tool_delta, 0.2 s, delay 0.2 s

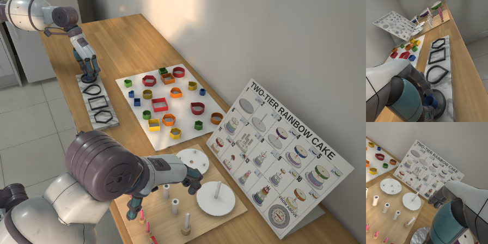R -14 583 352, 0 100 0, 84 0 54, 119, tips 21 -14 152, 30 130 154, 6 130 155. L -378 806 1106, 3 100 -3, -78 4 63, 18, tips 21 -38 152, 34 -79 155, 9 -73 152. Base. Camera 1711, 4 70 71, 100 -6 0

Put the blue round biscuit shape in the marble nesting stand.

R500500500t500500500i500500500 L500500501500500500504t500502500i500498500m500498500 B500500500
